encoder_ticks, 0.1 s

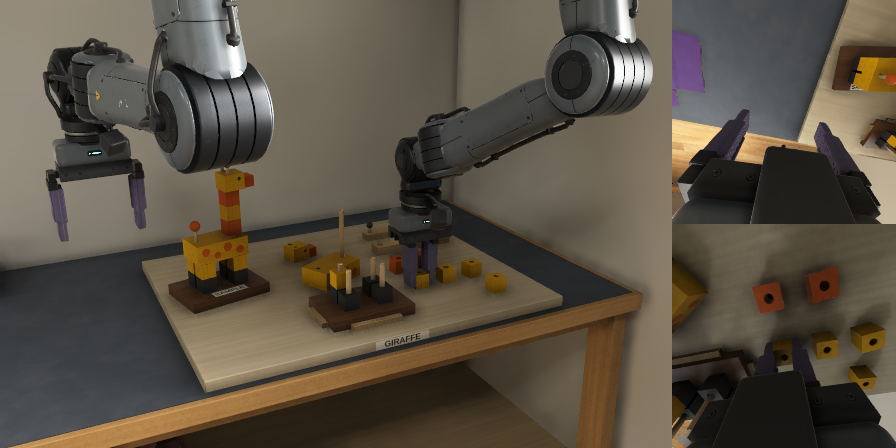R joints -21 -2 -8 88 11 -68 0, 271 -196 35, 0 0 -100, -6 -100 0, 24. L joints -18 -3 10 114 1 -96 -12, 320 300 200, 0 0 -100, 0 -100 0, 94. Torso joints 772. Base. Camera -684 421 522, 85 -41 -33, -44 -90 -2
1815,2030,1955,3054,2177,1275,2050,24,1842,2013,2160,3348,2064,957,1914,94,772,0,0,2048

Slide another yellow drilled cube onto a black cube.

1797,2044,1924,3110,2204,1237,2055,15,1842,2013,2160,3348,2064,957,1914,94,772,0,0,2048
